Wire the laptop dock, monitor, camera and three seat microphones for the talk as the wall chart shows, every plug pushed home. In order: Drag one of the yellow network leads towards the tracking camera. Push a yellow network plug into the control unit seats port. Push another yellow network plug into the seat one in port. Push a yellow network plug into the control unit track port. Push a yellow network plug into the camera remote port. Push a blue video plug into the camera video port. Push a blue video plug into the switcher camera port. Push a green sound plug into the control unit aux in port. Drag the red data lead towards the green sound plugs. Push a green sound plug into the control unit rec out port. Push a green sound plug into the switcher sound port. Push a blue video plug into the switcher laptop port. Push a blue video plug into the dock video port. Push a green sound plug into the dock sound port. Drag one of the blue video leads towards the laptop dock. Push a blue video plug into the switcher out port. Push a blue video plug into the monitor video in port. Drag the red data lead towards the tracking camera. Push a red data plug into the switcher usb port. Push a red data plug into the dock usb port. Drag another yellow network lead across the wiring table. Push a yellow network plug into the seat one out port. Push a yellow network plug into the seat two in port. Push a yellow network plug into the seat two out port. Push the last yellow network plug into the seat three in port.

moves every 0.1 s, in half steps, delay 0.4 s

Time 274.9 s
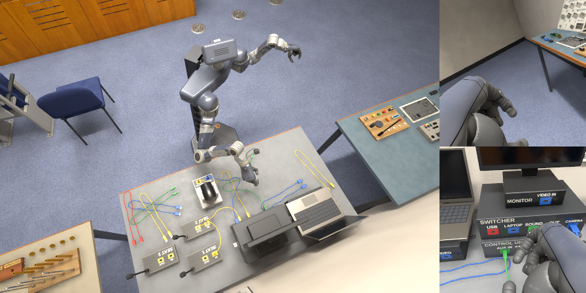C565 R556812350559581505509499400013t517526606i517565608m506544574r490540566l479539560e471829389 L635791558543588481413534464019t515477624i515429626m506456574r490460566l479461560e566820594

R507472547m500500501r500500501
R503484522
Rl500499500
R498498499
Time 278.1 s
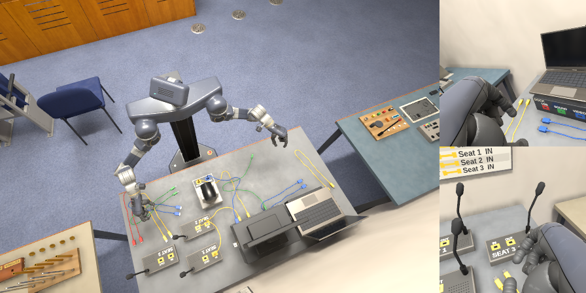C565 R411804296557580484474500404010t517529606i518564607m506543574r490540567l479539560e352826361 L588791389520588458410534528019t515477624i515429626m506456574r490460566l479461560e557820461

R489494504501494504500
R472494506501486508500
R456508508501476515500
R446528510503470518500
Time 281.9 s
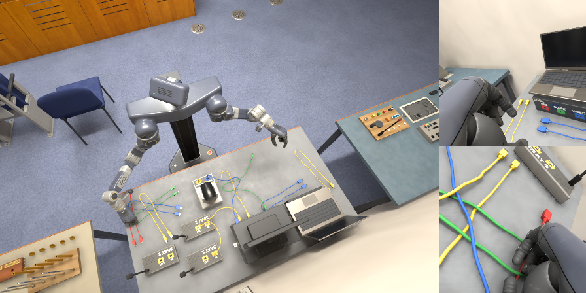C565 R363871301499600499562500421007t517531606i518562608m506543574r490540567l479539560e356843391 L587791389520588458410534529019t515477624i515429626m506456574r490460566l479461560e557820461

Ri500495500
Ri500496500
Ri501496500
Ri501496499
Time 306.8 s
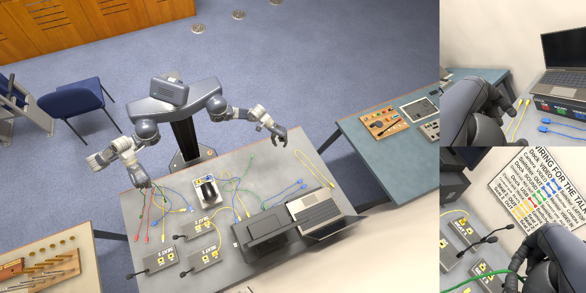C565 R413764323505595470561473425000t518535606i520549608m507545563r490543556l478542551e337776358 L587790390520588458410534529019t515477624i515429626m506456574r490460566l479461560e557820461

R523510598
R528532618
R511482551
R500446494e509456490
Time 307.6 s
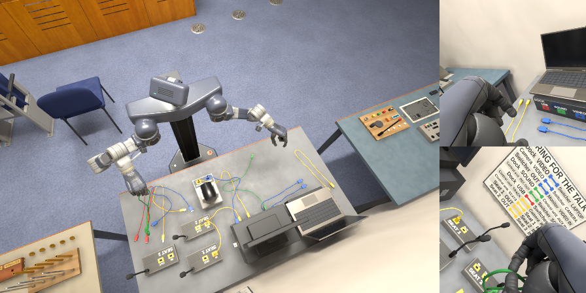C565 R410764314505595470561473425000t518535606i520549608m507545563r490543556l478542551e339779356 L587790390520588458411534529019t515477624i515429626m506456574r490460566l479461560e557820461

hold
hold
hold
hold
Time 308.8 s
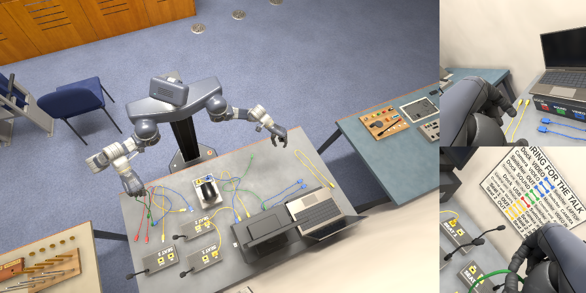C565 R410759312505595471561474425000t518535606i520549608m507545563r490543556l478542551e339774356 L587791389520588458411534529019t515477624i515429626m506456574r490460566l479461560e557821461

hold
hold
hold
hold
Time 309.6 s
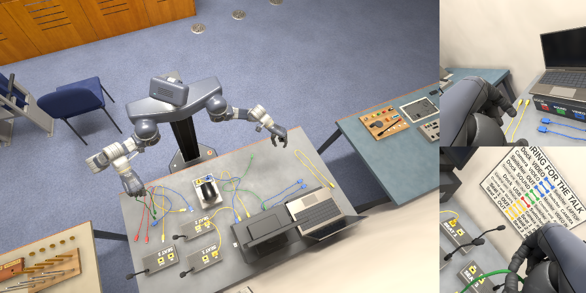C565 R410759312505595471561474425000t518535606i520549608m507545563r490543556l478542551e339774356 L587791389520588458411534529019t515477624i515429626m506456574r490460566l479461560e557821461

hold
hold
hold
hold
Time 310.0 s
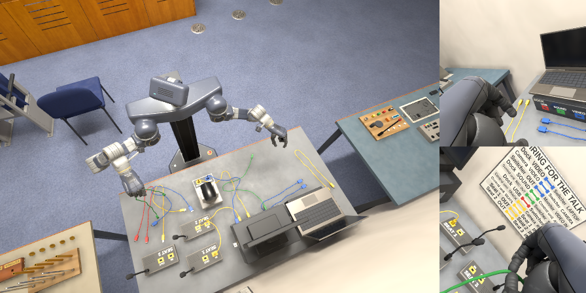C565 R410759312505595471561474425000t518535606i520549608m507545563r490543556l478542551e339774356 L587791389520588458411534529019t515477624i515429626m506456574r490460566l479461560e557821461

hold
hold
hold
hold
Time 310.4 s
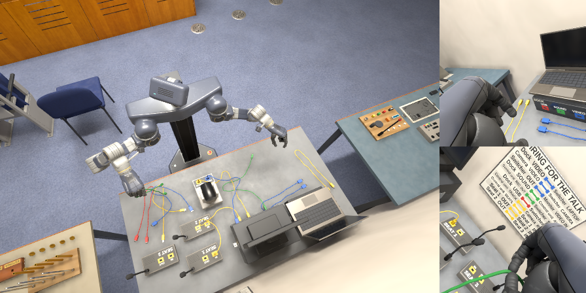C565 R410759312505595471561474425000t518535606i520549608m507545563r490543556l478542551e339774356 L587791389520588458411534529019t515477624i515429626m506456574r490460566l479461560e557821461

hold
hold
hold
hold
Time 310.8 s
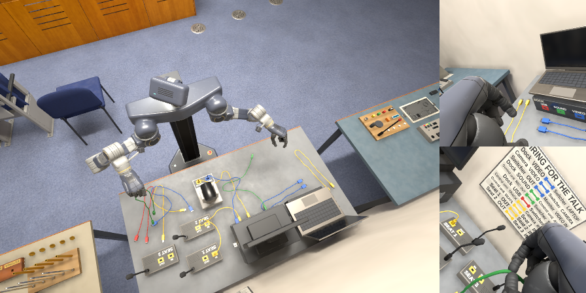C565 R410759312505595471561474425000t518535606i520549608m507545563r490543556l478542551e339774356 L587791389520588458411534529019t515477624i515429626m506456574r490460566l479461560e557821461

hold
hold
hold
hold
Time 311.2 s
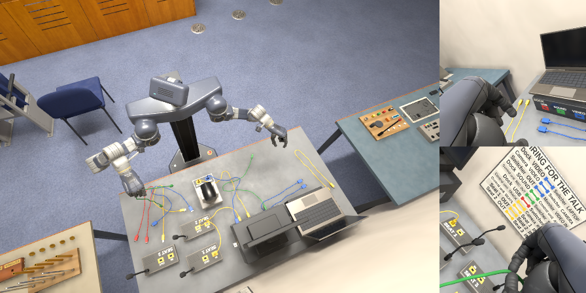C565 R410759312505595471561474425000t518535606i520549608m507545563r490543556l478542551e339774356 L587791389520588458411534529019t515477624i515429626m506456574r490460566l479461560e557821461

hold
hold
hold
hold
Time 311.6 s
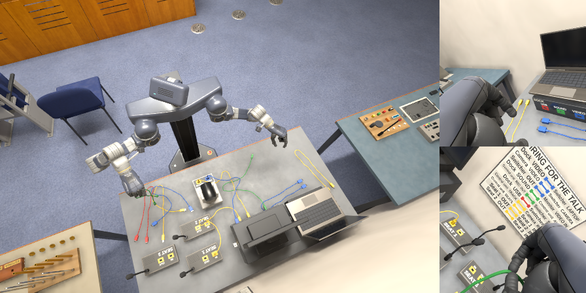C565 R410759312505595471561474425000t518535606i520549608m507545563r490543556l478542551e339774356 L587791389520588458411534529019t515477624i515429626m506456574r490460566l479461560e557821461

hold
hold
hold
hold
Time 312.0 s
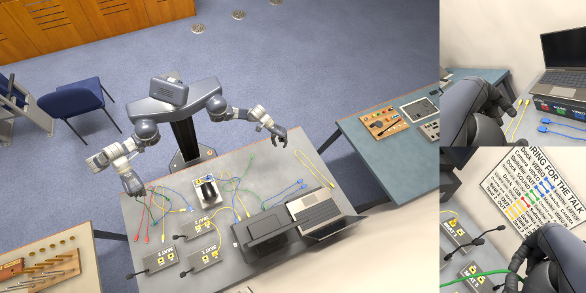C565 R410759312505595471561474425000t518535606i520549608m507545563r490543556l478542551e339774356 L587791389520588458411534529019t515477624i515429626m506456574r490460566l479461560e557821461

hold
hold
hold
hold
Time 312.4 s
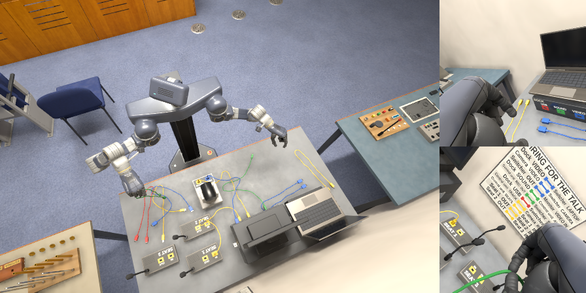C565 R410759312505595471561474425000t518535606i520549608m507545563r490543556l478542551e339774356 L587791389520588458411534529019t515477624i515429626m506456574r490460566l479461560e557821461

hold
R499498503
R499492503e502494499 L499492503e501492502
R499480503e502482499 L499480503e501480502
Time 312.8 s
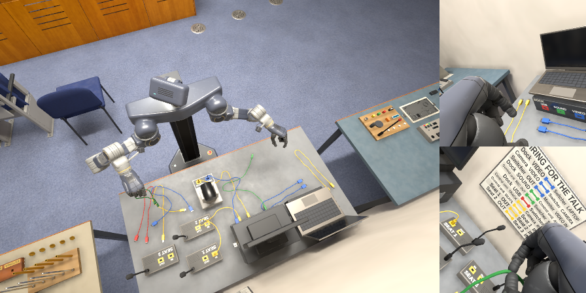C565 R410759312505595471561474425000t518535606i520549608m507545563r490543556l478542551e339774356 L587791389520588458411534529019t515477624i515429626m506456574r490460566l479461560e557821461

R499466503e500468500 L499466503e500468500
R499456503e500458500 L499456503e501458497
R499448503e501452497 L499448503e505450496
R499446503e503450497 L498448501e507448497
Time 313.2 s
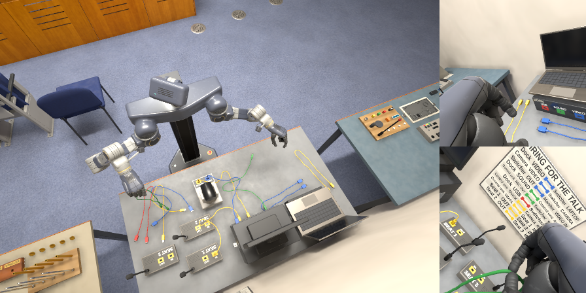C565 R410758312505595471561474425000t518535606i520549608m507545563r490543556l478542551e339773355 L587789389520588458411534529019t515477624i515429626m506456574r490460566l479461560e558818461

R499456503e502458499 L498456501e502456499
R499458503e500460500 L499458503e500458500
R499456503e500458500 L499456503e500458500
R499456503e500458500 L499456503e500458500
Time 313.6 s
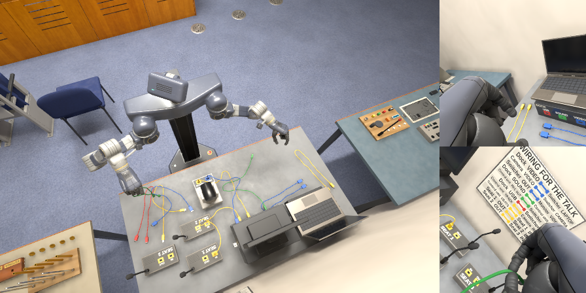C565 R410750312505595471561474425000t518535606i520549608m507545563r490543556l478542551e340765355 L587781389520588458411534529019t515477624i515429626m506456574r490460566l479461560e558811460

R499458503e500460500 L499458503e499460498
R499460503e500460500 L499460503e499460498
R499460503e500462500 L499460503e500462500
R499458503e502460499 L499460503e500460500
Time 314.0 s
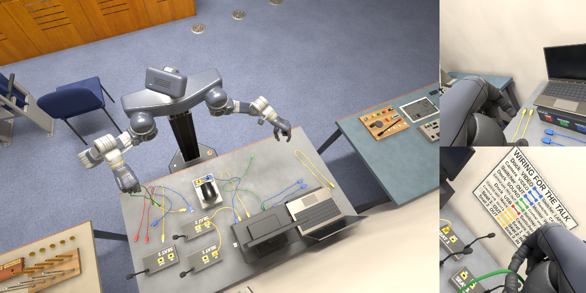C565 R410740312505595471561474425000t518535606i520549608m507545563r490543556l478542551e340755355 L587771389520588458411534529019t515477624i515429626m506456574r490460566l479461560e559801460

R499458503e502460499 L499460503e500460500
R499460503e500462500 L499460503e500460500
R499462503e500464500 L499460503e499462498
R499468503e498468501 L499466503e496466500
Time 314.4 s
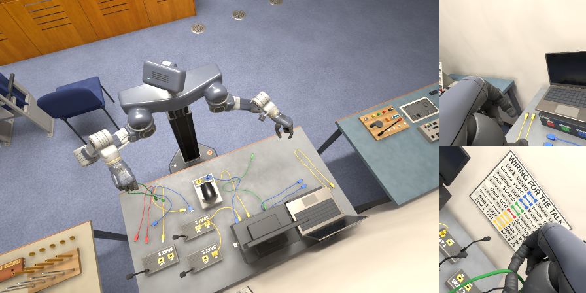C565 R410731312505595471561474425000t518535606i520549608m507545563r490543556l478542551e340747355 L587762389520588458410534529019t515477624i515429626m506456574r490460566l479461560e559792460

R499478503e496476501 L498478501e492478501
hold
L499498503
R498498501
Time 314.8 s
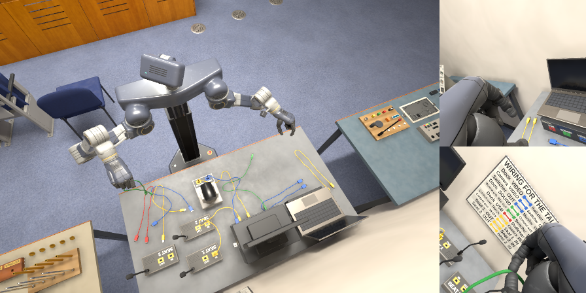C565 R410722312505595471561474425000t518535606i520549608m507545563r490543556l478542551e340736355 L587753389520588458411534529019t515477624i515429626m506456574r490460566l479461560e558782460

hold
hold
hold
B500503503
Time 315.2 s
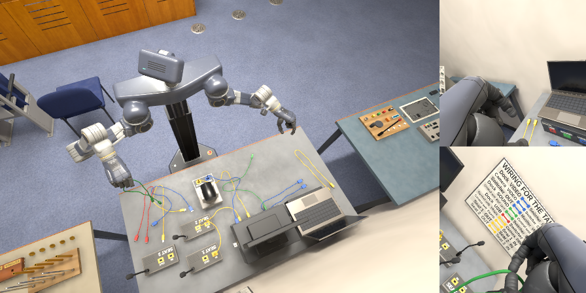C565 R410720312505595471561474425000t518535606i520549608m507545563r490543556l478542551e339735356 L587751389520588458410534529019t515477624i515429626m506456574r490460566l479461560e557781461

B498510512
B496520525
B495530538
B493539548
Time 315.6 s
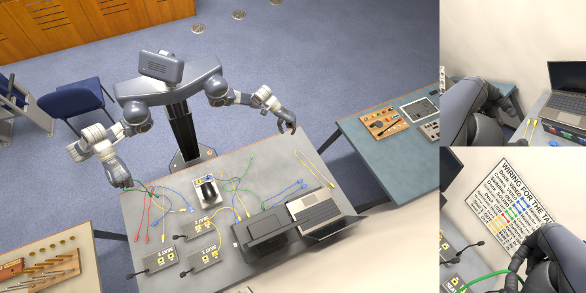C565 R410720312505595471561474425000t518535606i520549608m507545563r490543556l478542551e339735355 L587751389520588458410534529019t515477624i515429626m506456574r490460566l479461560e557781461

B491546557
B489552565
B488556571
B488559575
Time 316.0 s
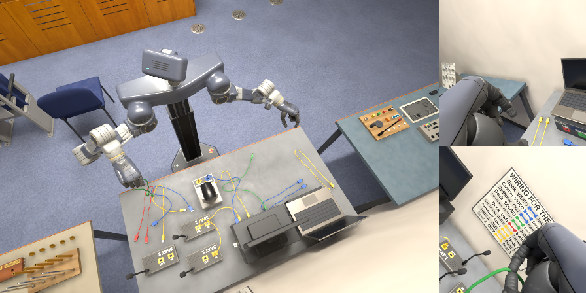C565 R424720313508596472566473429000t518535606i520549608m507545563r490543556l478542551e352735353 L595750403524588460409535523019t515477624i515429626m506456574r490460566l479461560e562781473

B487560577
B487560576
B487558573
B489554569
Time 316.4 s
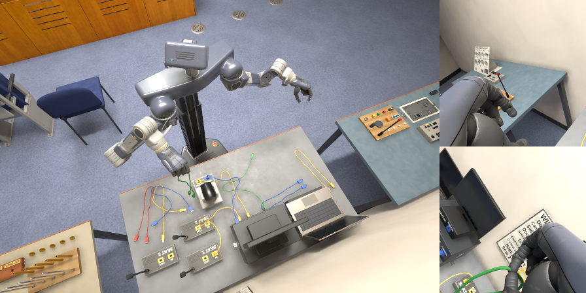C565 R468720327513596473578474443000t518535606i520549608m507545563r490543556l478542551e388735351 L619751447530588465406534505019t515477624i515429626m506456574r490460566l479461560e572781509

B490549562
R491500496 B492542553
B493535544
B495526533
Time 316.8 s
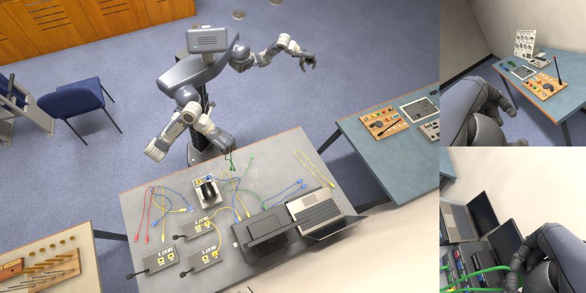C565 R514720353518596477589474463000t518535606i520549608m507545563r490543556l478542551e431735358 L634751504538588472407534483019t515477624i515429626m506456574r490460566l479461560e574781553

B497516520
B499506508
hold
hold
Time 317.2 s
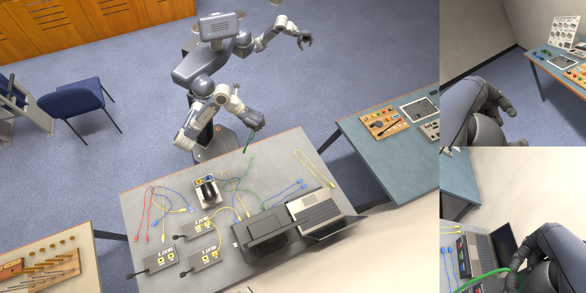C565 R543719378522595480594474478000t518535606i520549608m507545563r490543556l478542551e460735369 L636751547542588479412534468019t515477624i515429626m506456574r490460566l479461560e569781585

hold
hold
hold
hold
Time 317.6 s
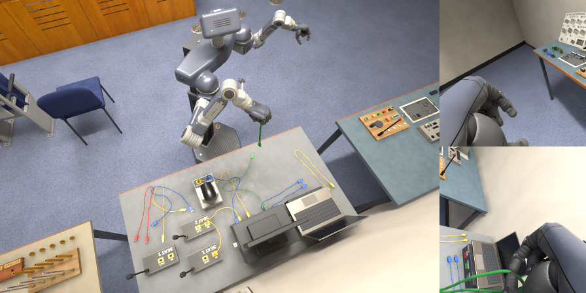C565 R549720384523595481595474481000t518535606i520549608m507545563r490543556l478542551e466735372 L635751556543588480413534465019t515477624i515429626m506456574r490460566l479461560e567781592

hold
R497500497 L497498497
hold
R502496494
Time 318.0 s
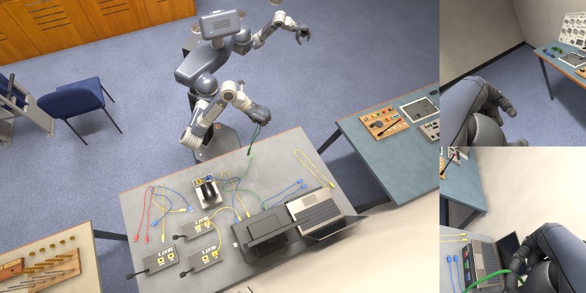C565 R549720383523595481595474481000t518535606i520549608m507545563r490543556l478542551e466735372 L635751556543588481413534465019t515477624i515429626m506456574r490460566l479461560e567781592

R512488489504502499500
R528494480506506500500
R545518467506506500500
R558542454505506498500
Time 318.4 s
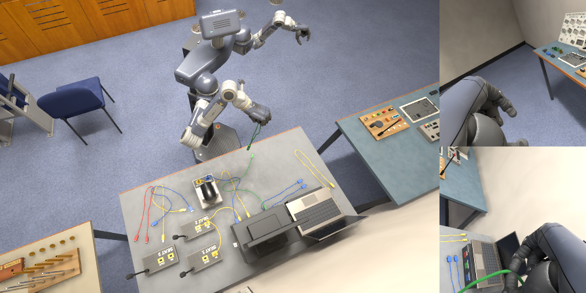C565 R549720383523595481595474481000t518535606i520549608m507545563r490543556l478542551e467735372 L635751556543588481413534465019t515477624i515429626m506456574r490460566l479461560e567781592

R565558446503506497500e523540493
R569566446503506497500e527540495
R569568447501506496500e527544496
R567572451500504494500e528550499
